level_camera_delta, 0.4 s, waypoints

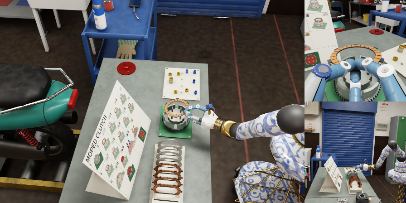R 147 1076 850, -80 17 58, 58 50 65, 0, tips 0 -7 146, 6 2 146, -9 6 147. Base. Camera 1212, -1 76 65, 100 1 0

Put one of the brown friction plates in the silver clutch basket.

R500508506503500501499t500510495i487493492m514491490 B500500500
